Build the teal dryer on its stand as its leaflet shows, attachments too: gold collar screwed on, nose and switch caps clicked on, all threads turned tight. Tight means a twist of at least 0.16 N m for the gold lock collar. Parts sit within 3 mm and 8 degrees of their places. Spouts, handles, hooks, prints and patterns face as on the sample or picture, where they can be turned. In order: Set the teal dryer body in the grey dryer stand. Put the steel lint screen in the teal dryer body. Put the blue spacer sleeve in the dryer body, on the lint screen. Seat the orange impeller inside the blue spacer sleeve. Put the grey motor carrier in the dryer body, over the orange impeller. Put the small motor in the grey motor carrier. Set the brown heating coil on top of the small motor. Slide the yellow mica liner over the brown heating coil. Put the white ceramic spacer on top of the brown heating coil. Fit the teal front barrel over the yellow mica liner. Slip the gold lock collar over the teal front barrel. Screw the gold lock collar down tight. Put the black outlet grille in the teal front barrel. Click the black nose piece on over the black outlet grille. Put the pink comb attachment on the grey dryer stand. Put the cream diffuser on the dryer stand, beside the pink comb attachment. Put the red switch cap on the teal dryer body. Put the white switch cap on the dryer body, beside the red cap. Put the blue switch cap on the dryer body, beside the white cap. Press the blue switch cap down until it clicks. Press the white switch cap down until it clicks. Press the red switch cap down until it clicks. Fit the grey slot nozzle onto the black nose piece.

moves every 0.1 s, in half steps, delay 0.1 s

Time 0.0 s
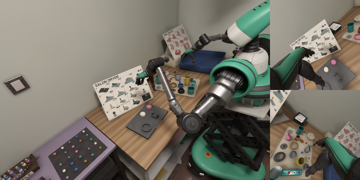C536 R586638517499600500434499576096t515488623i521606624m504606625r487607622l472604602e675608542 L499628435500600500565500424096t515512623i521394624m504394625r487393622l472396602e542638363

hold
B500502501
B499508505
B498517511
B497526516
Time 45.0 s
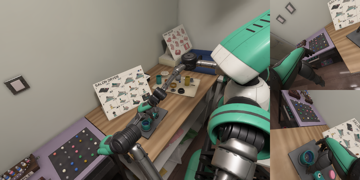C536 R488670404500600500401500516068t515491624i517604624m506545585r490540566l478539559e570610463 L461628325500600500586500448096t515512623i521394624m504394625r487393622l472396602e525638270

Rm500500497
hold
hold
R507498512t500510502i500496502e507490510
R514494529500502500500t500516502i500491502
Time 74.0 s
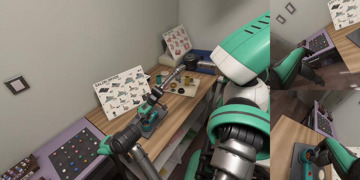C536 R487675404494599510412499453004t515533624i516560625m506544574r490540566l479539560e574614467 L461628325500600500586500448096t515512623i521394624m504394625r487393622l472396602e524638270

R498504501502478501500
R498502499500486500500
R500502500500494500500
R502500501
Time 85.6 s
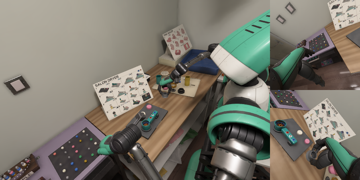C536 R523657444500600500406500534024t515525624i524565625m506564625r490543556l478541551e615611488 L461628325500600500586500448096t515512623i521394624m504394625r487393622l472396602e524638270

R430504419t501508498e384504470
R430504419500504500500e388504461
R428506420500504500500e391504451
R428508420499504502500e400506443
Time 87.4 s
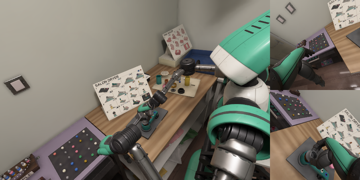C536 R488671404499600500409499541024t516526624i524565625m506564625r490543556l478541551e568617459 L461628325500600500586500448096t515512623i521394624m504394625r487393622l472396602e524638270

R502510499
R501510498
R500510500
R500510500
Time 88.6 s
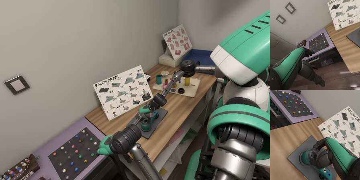C536 R488675404500600500409500541024t516525624i524565625m506564625r490543556l478541551e567620459 L461628325500600500586500448096t515512623i521394624m504394625r487393622l472396602e524638270

R500500500t500499500i500502500m500502500
R500496500t500498500i500503500m500503500
R500492500t500497500i500503500m500503500
R500484500t500494500i500507500m500509500r500499504l500499501
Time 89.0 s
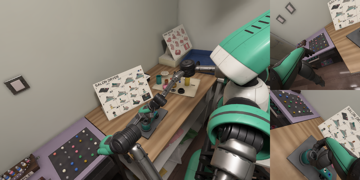C536 R488675404500600500409500541028t515524624i524567625m506566625r490543556l478541551e567620459 L461628325500600500586500448096t515512623i521394624m504394625r487393622l472396602e524638270

R500478500t500496500i500507500l501498505
R500476500r500498507l500499504
R500478500r500500504l500499503
R500486500r500501503l500500502
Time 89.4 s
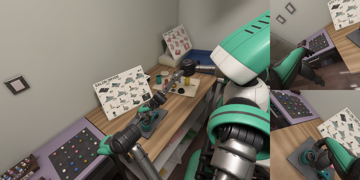C536 R488671404500600500409500541041t515519624i524575625m506575625r490541561l478540555e567618459 L461628325500600500586500448096t515512623i521394624m504394625r487393622l472396602e524638270

Rr500500502
Rr500500502l501500502
hold
R501500502t500502500i500498500m500497500r500499502l501499503
R509496513t500504500i499499500m500498500
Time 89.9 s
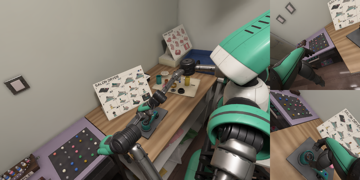C536 R488670404500600500409500541042t515518624i524575625m506575625r490542564l478540557e567617459 L461628325500600500586500448096t515512623i521394624m504394625r487393622l472396602e524638270

R517494528t501516497i499493499m500492498r500499499l501500500e518490524
R528492552t500502500i500497500m500498500r500499501l500500501e536488542
R538494576500502500500t501511498i500494499m500493498r500500499l500501499e554492558
R547494589t499494502i500501501m500502501r500500501l500500501e568494566
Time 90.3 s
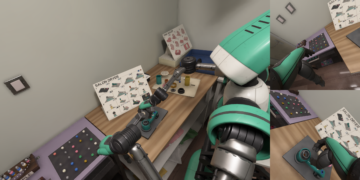C536 R492668412500600500409500541028t516527623i524570625m506570624r490540565l479539559e575616468 L461628325500600501586500448096t515512623i521394624m504394625r487393622l472396602e525638270

R550496594500502500500e575494564
R550494598500504500500e581492557
R550494598e587492551
R551494596t500499500e591492545
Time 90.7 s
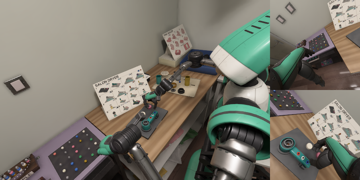C536 R503668433499600500410499543033t515523625i523571626m506571625r490540566l479539560e593614481 L461628325500600501586500448096t515512623i521394624m504394625r487393622l472396602e524638270

R553496597501502498500e591494537
R551496596e590496528
R551496596500502500500e590492520
R551498596500504500500e591492516
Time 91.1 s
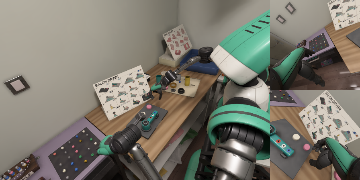C536 R513667452500600500410500544033t515523625i523571626m506571625r490540566l479539560e608613486 L461628325500600501586500448096t515512623i521394624m504394625r487393622l472396602e524638270

R550496598e587492509
R550496598500502500500
R550496598500502500500
R553498597
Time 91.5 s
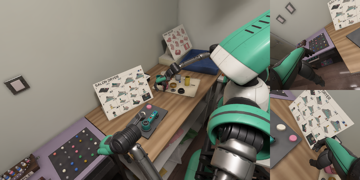C536 R524666473499600500411499546033t515523625i523571626m506571625r490540566l479539560e628612488 L461628325500600501586500448096t515512623i521394624m504394625r487393622l472396602e524638270

R551496596500504500500
R551496596
R551498596
R550498598502502501500
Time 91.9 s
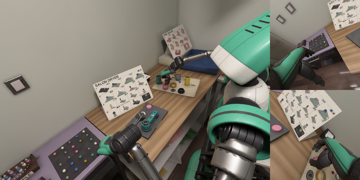C536 R535666494499600500412499547033t515523625i523571626m506571625r490540566l479539560e643611486 L461628325500600501586500448096t515512623i521394624m504394625r487393622l472396602e524638270

R550498598502504501500
R551500596
R551500596500502500500
R551498596500502500500
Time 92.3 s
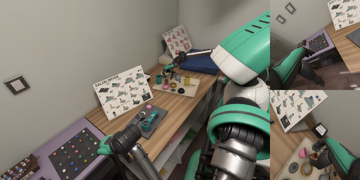C536 R546665515499600500413499549033t515523625i523571626m506571625r490540566l479539560e651610484 L461628325500600500586500448096t515512623i521394624m504394625r487393622l472396602e524638270

R550498598
R549502596500502500500
R551504596500504500500
R551510596
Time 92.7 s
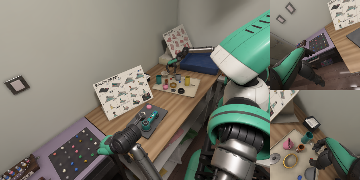C536 R557665536499600500413499550033t515523625i523571626m506571625r490540566l479539560e653610483 L461628325500600500586500448096t515512623i521394624m504394625r487393622l472396602e524638270

R548516591502502501500
R540526576e474502511
R529534557502502499500
R516532532
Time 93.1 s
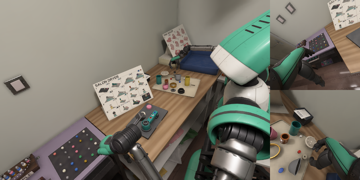C536 R568670557498600500414499552033t515523625i523571626m506571625r490540566l479539560e647611485 L461628325500600500586500448096t515512623i521394624m504394625r487393622l472396602e524638270

R507530510
R501516502
hold
hold
